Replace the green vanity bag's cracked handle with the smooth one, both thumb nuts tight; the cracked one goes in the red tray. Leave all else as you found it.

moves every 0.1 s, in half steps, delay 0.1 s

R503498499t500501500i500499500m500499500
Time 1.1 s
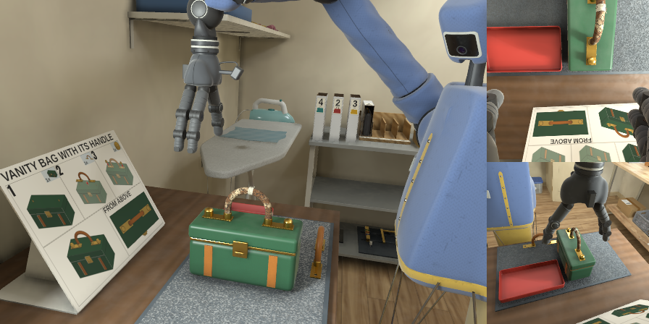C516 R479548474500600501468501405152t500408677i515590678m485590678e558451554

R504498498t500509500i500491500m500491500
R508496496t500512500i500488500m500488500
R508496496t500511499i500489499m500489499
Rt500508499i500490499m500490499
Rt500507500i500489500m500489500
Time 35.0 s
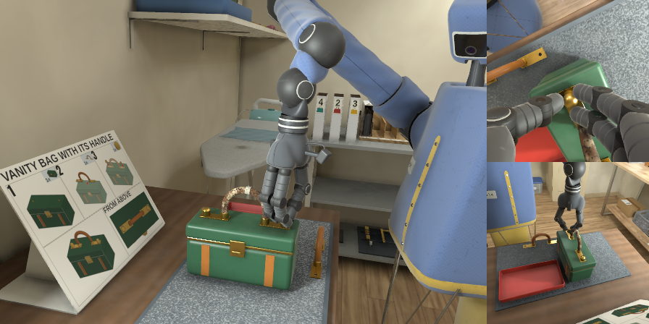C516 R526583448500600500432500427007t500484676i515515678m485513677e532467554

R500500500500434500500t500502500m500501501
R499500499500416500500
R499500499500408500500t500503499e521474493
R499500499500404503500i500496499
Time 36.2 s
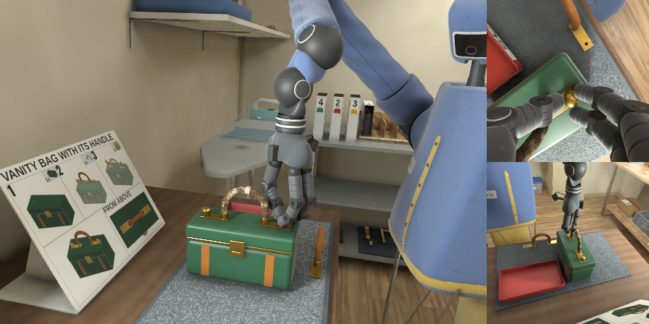C516 R525583448500600500559500419008t500484676i515517678m485513677e542455551

R503500500501558501500i500503500m500504500
R504498499501578501500
R504498499500590500500e475530511
R504498499500596500500m500502501
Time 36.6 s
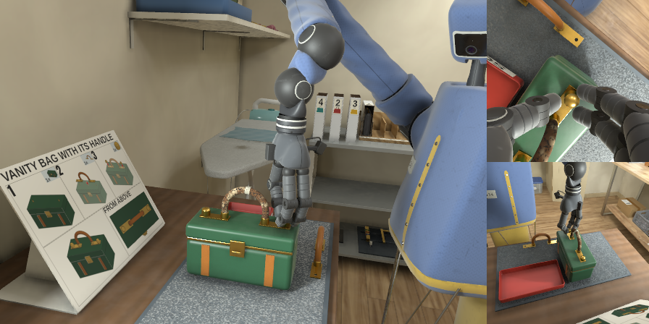C516 R525583448500600500524500403016t500480676i515520678m485517677e539458552

R507498499500598500500t500499501i500499500e476530507
R506498497500592500500t500503501i500494500m500497501
R506498497501580499500e480526503
R503500497501556499500t500505500i500494500m500495500
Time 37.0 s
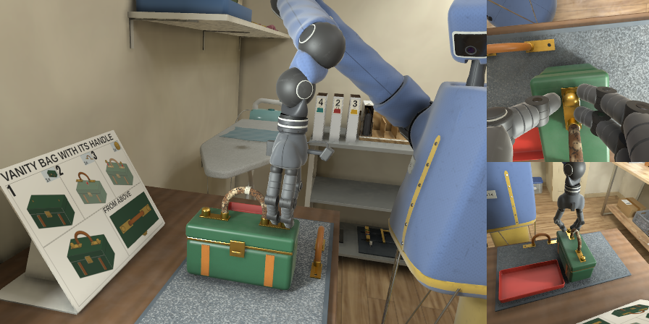C516 R526583448500600500453500412016t500480676i515519678m485518678e534465554

R503500497500524500500t500501499i500499499m500500499
Rt500504498i500497498m500498499
Rt500508496i500494497m500495498
R500498500500480500500
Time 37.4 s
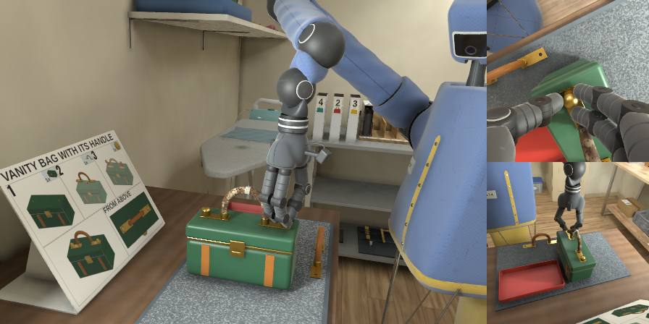C516 R526583448500600500432500426010t500483676i515516678m485515677e532467554

R499498499500450500500t500508497i500493497m500495498e513484499
R499498499500426500500t500506498i500493498m500497499
R499498499500412500500t500507497i500492497
R499500499499406501500t500508497i500491497m500497499e521474493
